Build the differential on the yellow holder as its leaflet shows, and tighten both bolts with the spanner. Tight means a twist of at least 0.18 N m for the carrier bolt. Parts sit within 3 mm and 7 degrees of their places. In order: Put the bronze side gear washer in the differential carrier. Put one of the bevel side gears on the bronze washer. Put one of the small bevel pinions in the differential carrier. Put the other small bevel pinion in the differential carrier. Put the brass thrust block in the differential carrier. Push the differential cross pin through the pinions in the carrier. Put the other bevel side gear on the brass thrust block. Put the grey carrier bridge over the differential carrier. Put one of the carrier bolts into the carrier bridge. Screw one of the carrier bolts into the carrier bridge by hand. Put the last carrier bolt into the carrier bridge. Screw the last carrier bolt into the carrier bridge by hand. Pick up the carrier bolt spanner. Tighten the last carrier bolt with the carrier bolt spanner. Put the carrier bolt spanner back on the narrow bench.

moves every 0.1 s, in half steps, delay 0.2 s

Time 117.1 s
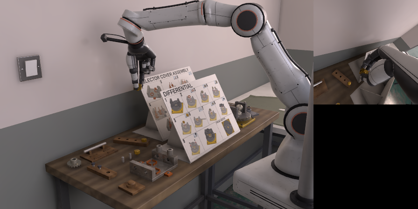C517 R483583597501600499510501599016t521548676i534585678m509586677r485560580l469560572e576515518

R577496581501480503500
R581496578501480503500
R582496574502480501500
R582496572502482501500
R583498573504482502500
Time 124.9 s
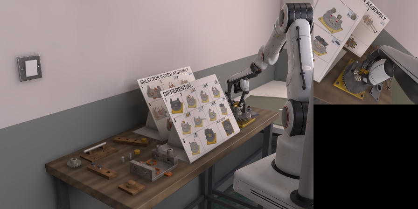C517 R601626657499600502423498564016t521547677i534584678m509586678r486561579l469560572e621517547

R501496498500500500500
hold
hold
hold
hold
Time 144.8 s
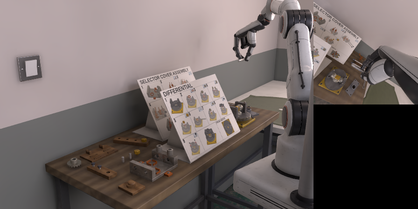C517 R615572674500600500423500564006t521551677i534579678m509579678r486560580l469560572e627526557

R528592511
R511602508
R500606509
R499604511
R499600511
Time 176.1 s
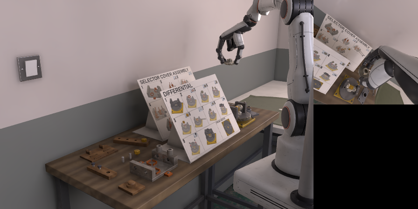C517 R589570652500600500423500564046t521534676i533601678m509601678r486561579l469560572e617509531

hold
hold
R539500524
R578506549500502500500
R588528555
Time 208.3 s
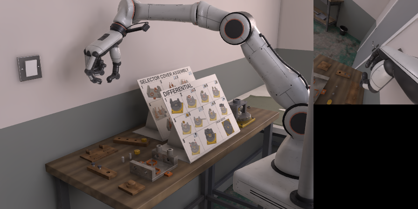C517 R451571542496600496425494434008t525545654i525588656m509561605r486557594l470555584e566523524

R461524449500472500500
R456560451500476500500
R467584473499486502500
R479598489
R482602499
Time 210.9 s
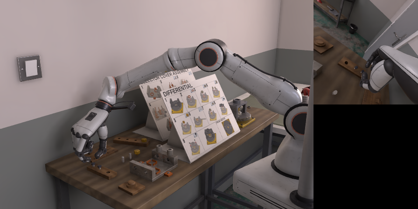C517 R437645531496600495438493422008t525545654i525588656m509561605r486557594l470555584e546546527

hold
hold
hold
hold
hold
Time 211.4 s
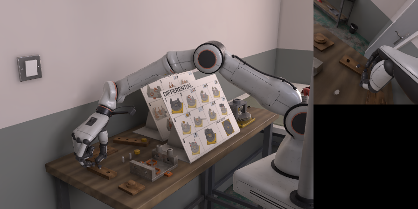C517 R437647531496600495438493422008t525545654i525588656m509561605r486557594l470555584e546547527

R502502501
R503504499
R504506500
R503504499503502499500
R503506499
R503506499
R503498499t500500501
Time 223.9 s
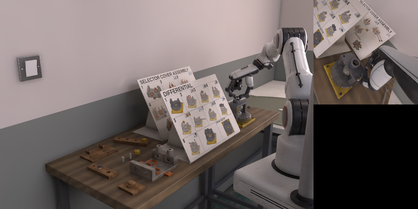C517 R605625670491600502402490516000t525551654i526581656m509564589r486561579l469560572e628540569

R499506497
hold
R499498497
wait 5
Rt501502500i500498499
Rt500500499i500499500
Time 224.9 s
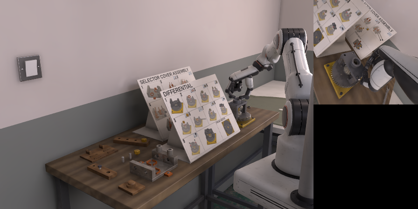C517 R605626670491600502402490516000t524551654i526581656m509564589r486561579l469560572e628540570

Rt500499500i500501500
Rt500498500i500502500
Rt500497500i500502499
Rt500497500i500502499
Rt500497501i500502500
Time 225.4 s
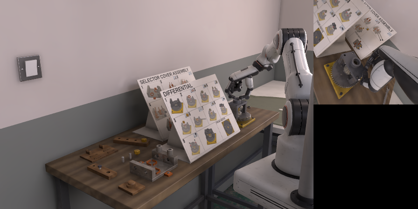C517 R605626670491600502402490516004t524549654i526583656m509564589r486561579l469560572e628540570

hold
Rt500498501
Rt500498501
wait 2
R500496496498500495500i500499500
R500494496497500489500r501500500l499500500
R497494496498500487500i499500500m500500501r501500501l499500501
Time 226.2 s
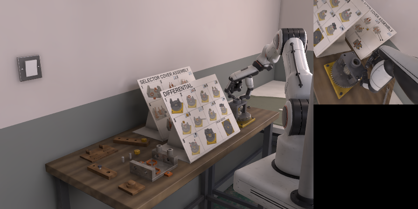C517 R605626670493600501402493517007t524546655i526584657m509564589r486561579l469560572e628540570

R496494498500500488500t500502500i499501500m500499507r500499502l500499502
Rm500499508r499497509l502497507
Ri500501500m500500508r499498506l502497509
R502496496m500501505l501499505
Rm500500503r500498505l500500504
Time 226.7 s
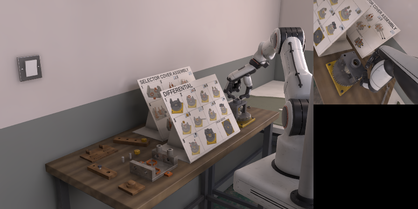C517 R605625670500600501401500517006t524548655i525586657m509563598r486558587l469556580e626539569

Rm500500503
Rm500500503
R499500497m500500503r500500503l501499502
R499504497r500501502
R499506497m500499502r500501502
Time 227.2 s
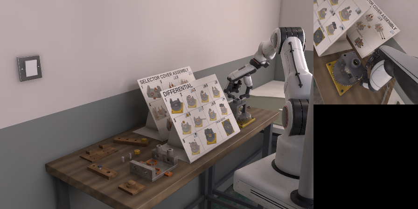C517 R605625670500600501401499517005t524548655i525586657m509563603r486556593l469556584e626539569

R499506497500502500500
R499506497m500499502
R499496497500500500500
R502496496
hold
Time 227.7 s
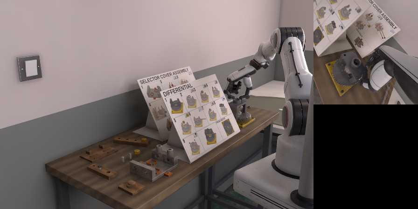C517 R605626670499600501402499517004t524548655i525585656m509562605r486557594l470555584e626539569

hold
R499498497
hold
R499496497
R499492497
R499490497
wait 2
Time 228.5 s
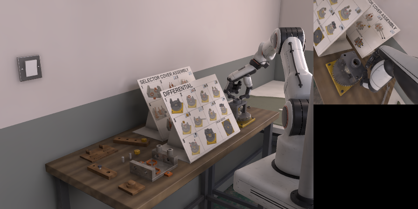C517 R605625670499600501401499517005t524548655i525586657m509562605r486557594l470555584e626539569

hold
Rt500504500i500496500
Rt500505500i500495500
Ri501495500
Rt500499500i501495500
Rt500499499i500499499
Rt500502498i500498498m500500499r500500498l500500499
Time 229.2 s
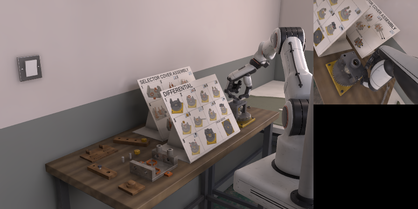C517 R605625670499600501401499517000t524551655i526581657m509562605r486557594l470555584e626539569

Rt500504498i500498498m500499495r500500496l501500496
Ri500497499r500500496
Rt501503499m500500495r500500496l501501496
Rt501504499m500500495r500500496l501501496
Ri501496499r500501496
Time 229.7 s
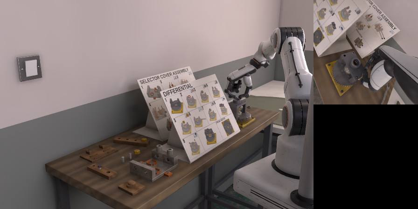C517 R605625670499600501401499517000t524551654i526580656m509561600r486557590l470556581e626539569

Rm500500496r500501496l500501497
Ri501496498m500500496r500501496l500501497
hold
Rm500501496r499501497l500501497
hold
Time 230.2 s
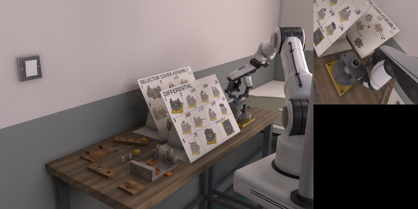C517 R605625670499600501402499517000t524551654i526580657m510561593r486558583l470558575e626539569

Rm500502498r499502498l500501498
hold
hold
Rm500501499r500502499
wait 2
Rt500503499i500497499m500500502r500499501l500500501
Rt500496500i500504500m500499503r500499503l500499502
Rt499495500i501505500m500499504r500499504l501499503
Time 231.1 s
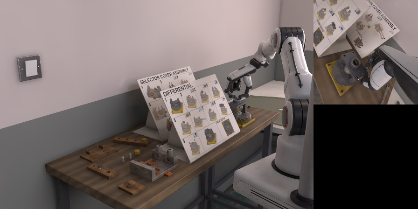C517 R605625670499600500402499517000t524551654i526580657m510564589r486561580l469559573e626539569

Rt496496500i505503500m500499504l501499503
Rt491501500i509499500m500500503r500499503l501500503
Rt488505500i510495500m500500503
Rt491506500i507494500r500499502
Rt497506500i502495500m500500502r500500502l500500501
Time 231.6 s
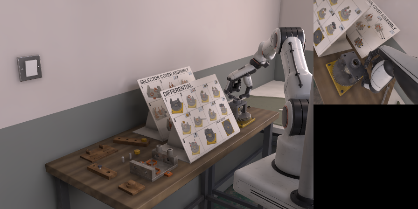C517 R605625670499600501401499517000t513551654i537581657m509563596r486559586l469558577e626539569

Rt503507499i497494498
Rt506507499i495493498m500500501l501499501
Rt506505499m500500501r500500501
Rt506503499i497497499l501500501
Rt506503498m500500501
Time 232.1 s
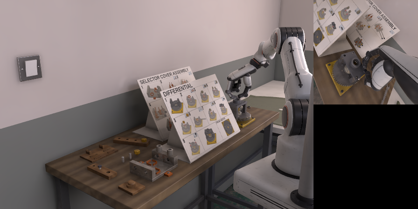C517 R605625670499600501401499517000t513556655i535575656m509563598r486559587l470557579e626539569

Rt507503498i496498498
Rt508503497i496498497r500500501
Rt509504497i496498497
Rt508504497i496496497
Rt507505498i496496498m500500501
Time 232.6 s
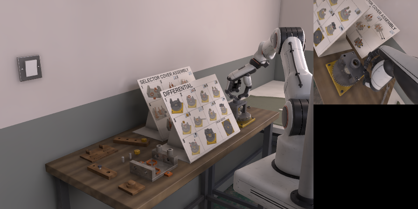C517 R605625670499600500401499517000t519553655i530579657m509563598r486559589l470557579e626539569

Rt506505498
Rt504499500i499501500
Rt503496500i500504500
Rt501495500i499505500
Rt497496500i502504500
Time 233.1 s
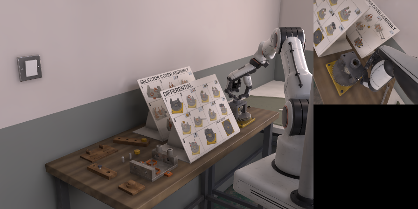C517 R605625670499600500401499517000t526551655i526581657m509563599r486559589l470557579e626539569

Rt492500500i507500500l500500501
Rt488504500i511496500
Rt488506500i510494500
Rt494506499i505494499
Rt500506499i499494499
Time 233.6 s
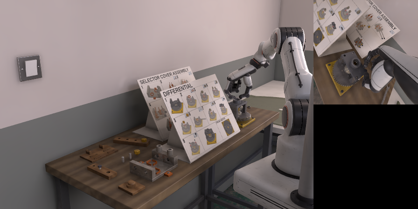C517 R605625670499600501401499517000t513551655i537581657m509563599r486559589l469557580e626539569

Rt505507499i495493498
Rt506507499i495494498
Rt506504499i497497499
Rt507504498
Rt507503498i497497498
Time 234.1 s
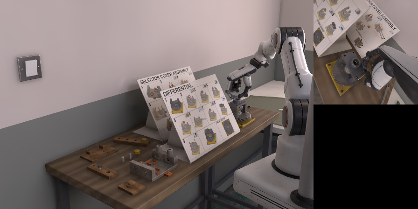C517 R605625670499600501401499517000t514556655i535576657m509563599r486559589l469557580e626539569

Rt507503497i496498497
Rt508503497i495498497
Rt509504497i496497497
Rt508505497i496496497
Rt507505498
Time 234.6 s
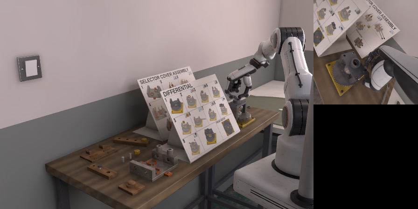C517 R605625670499600501401499517000t520552654i529579657m509563599r486559589l469557580e626539569

Ri499495498
Rt502498500i499502500
Rt501495500i499505500
Rt499495500i500505500
Rt494498500i505502500
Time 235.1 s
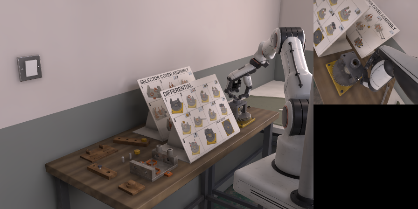C517 R605625670499600500401499517003t525548655i525583657m509563599r486559589l469557580e626539569

Rt489502500i510498500
Rt488506500i512495500
Rt492506500i507494500
Rt498506499i501494499
Rt504507498i497493498
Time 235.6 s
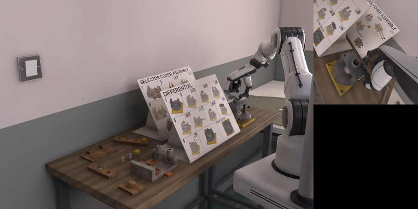C517 R605625670499600501401499517000t512552655i538580657m509563599r486559589l469557580e626539569

Rt506507499i495493498
Rt506505499i496496499
Rt506504499
Rt507504498i497497498
Rt508504497i497497497
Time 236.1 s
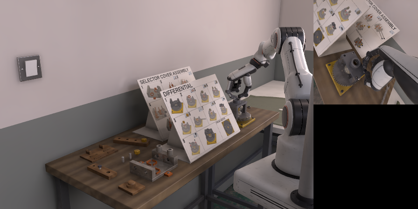C517 R605625670499600501401499517000t514555655i535576657m509563599r486559589l469557580e626539569

Rt508504497i496497497
Rt508504497i495497497
Rt508504497i495496497
Rt507505497
Rt506505498
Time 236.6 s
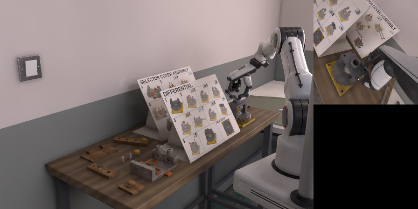C517 R605625670499600501401499517000t521552655i528579657m509563599r486559589l469557580e626539569

Rt503499500i499501500
Rt502496500i499505500
hold
Rt496497500i503504500
Rt491500500i508500500
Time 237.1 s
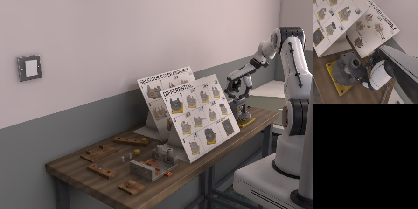C517 R605625670499600500401499517004t526548655i526583657m509563599r486559589l469557580e626539569

Rt487504500i511496500
Rt489506500i509494500
R499498497t496506499i504494499
Rt502507499i498494499
Rt505507498i495493498
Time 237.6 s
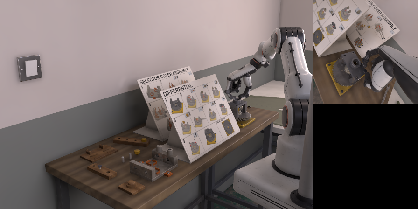C517 R605625670499600501401499517000t511553655i538579657m509563599r486559589l469557580e626539569

Rt506505499
Rt506504499
Rt507504498i497497498
Rt507503498
Rt508503498i496498498
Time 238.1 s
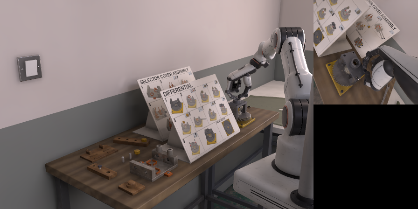C517 R605625670499600500401499517000t515554655i534576657m509563599r486559589l469557580e626539569

Rt508504497i495498497
Rt508504497i495497497
Rt508505497i496496497
Rt506505498
Rt504500500i499500500
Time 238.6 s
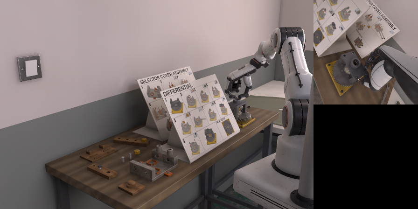C517 R605625670499600501401499517000t522552655i527580657m509563599r486559589l469557580e626539569

Rt502497500i499503500
Rt501495499i499505500
Rt498496500i501504500
Rt493499500i506501500
Rt489503500i511497500
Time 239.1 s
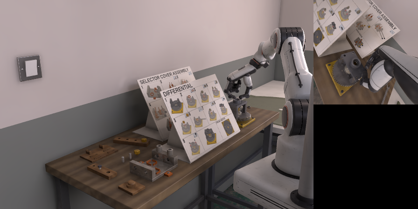C517 R605625670499600500401499517005t525547654i526584657m509563599r486559589l469557580e626539569

Rt488506500i511495500
Rt493506500i506494500
Rt500506499i500494499
Rt505507499i496493498
Rt506507499i495493498
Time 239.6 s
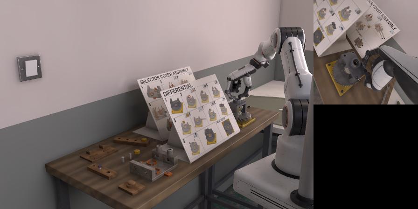C517 R605625670499600501401499517000t512554654i538577657m509563599r486559589l469557580e626539569

Rt506505499i497497499
Rt506504498i497497498
Rt507504498i497497498
Rt508504497i496497497
Rt508504497i495497497
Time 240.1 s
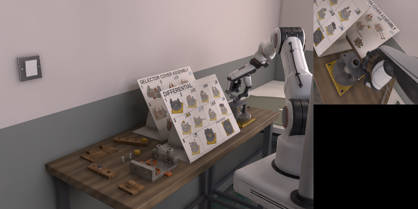C517 R605625670499600501401499517000t515554655i534576657m509563599r486559589l469557580e626539569

Rt508504497i495497497
Rt508505497i496496497
Rt507505497
hold
Rt503499500i499502500
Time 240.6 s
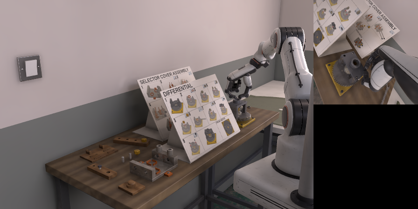C517 R605625670499600501401499517000t523552655i527579657m509563599r486559589l469557580e626539569

Rt502496500i499505500
Rt500496500
Rt495497500i503503500
Rt490501500i509499500
Rt488505500i512495500
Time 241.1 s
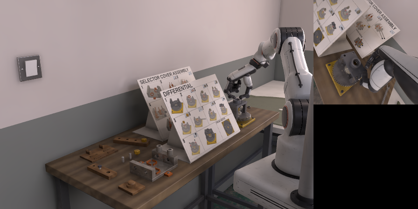C517 R605625670499600500401499517005t522548655i528584657m509563599r486559589l469557580e626539569

Rt491506500i509494500
Rt497506499i502494499
Rt503507499i497494498
Rt506507499i495493498
Rt506505499
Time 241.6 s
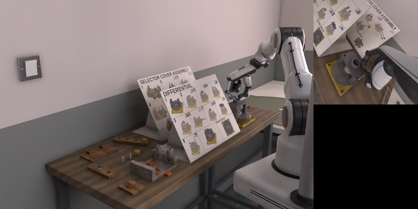C517 R605625670499600501401499517000t512555654i537576656m509563599r486559589l469557580e626539569

Ri497497499
Rt507504498i497497498
Rt508504497i496498497
Rt509504497i496498497
Rt508504496i495497497
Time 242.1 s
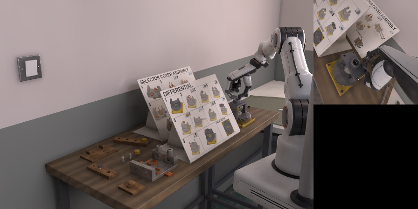C517 R605625670499600501401499517000t516554656i533577657m509563599r486559589l469557580e626539569

Rt508504497i496496498
Rt507505498i497496498
Ri498495498
Rt503500500i498501500
Rt502497500i499504500
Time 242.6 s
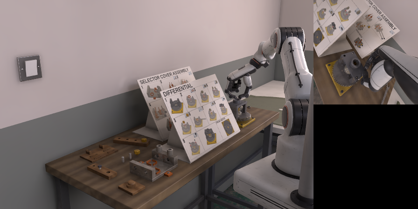C517 R605625670499600501401499517000t524551655i527579657m509563599r486559589l469557580e626539569

Rt501495499i499505499
Rt497496500i502504500
Rt492499500i507501500
Rt488504500i511497500
Rt489506500i511494500
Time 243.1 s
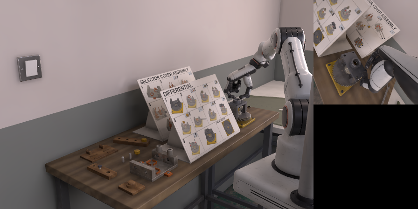C517 R605625670499600500401499517005t522547655i529584657m509563599r486559589l469557580e626539569

Rt494507500i505494500
Rt501507499i499494499
Rt505507499i495493498
Rt506506498i495493498
Rt506504499i497497499
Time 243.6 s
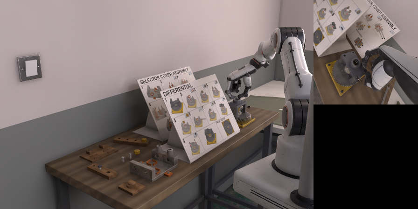C517 R605625670499600501401499517000t513556655i536575656m509563599r486559589l469557580e626539569

R499500497t507504498i497497498
Rt508504498i497498498
Rt508504497i496497497
Rt508504497i496497497
Rt508504497i496497497
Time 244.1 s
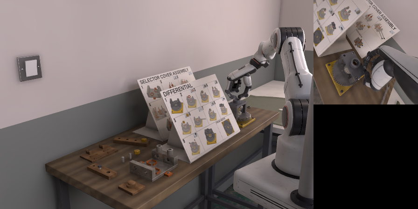C517 R605625670499600501401499517000t517553656i533578657m509563599r486559589l469557580e626539569

Rt508505497i496496497
hold
hold
Rt502498500i499502500
Rt502495500i499505500
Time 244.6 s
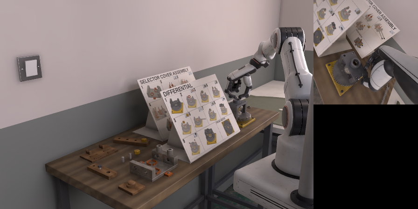C517 R605625670499600501401499517000t524552655i526580657m509563599r486559589l469557580e626539569

Rt500495499i500505500
Rt494498500i504502500
Rt489502500i509498500
Rt487506500i511495500
Rt492506500i508494500
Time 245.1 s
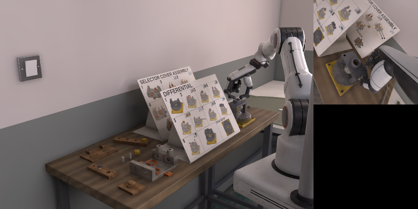C517 R605625670499600501401499517004t519548655i531584657m509563599r486559589l469557580e626539569

Rt499506499i502494499
Rt504507499i497493498
Rt506507499i495493498
Rt506505499i496496499
hold
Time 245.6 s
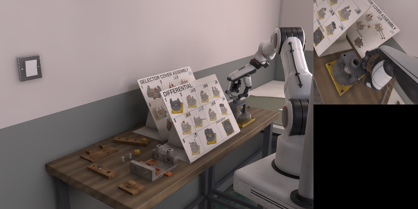C517 R605625670499600501401499517000t513556655i536575656m509563599r486559589l469557580e626539569

Rt507504498i497497498
Rt507504497i496497497
Rt508504497i495497497
Rt508504497i495497497
Rt508504497i496496497
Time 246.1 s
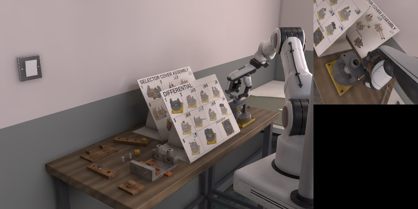C517 R605625670499600501401499517000t518553655i531578657m509563599r486559589l469557580e626539569

Rt507505497i497496497
hold
Rt503499500i499501500
Rt502496500i499504500
Rt501495500i500505500
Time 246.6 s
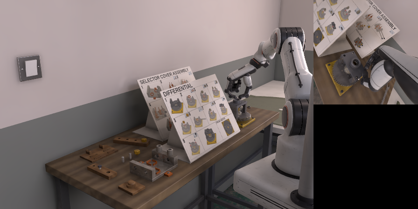C517 R605625670499600501401499517000t524551655i526580656m509563599r486559589l469557580e626539569

Rt496497500i503504500
Rt491500500i508500500
Rt488504500i511496500
Rt489506500i509494500
Rt495507499i504494499
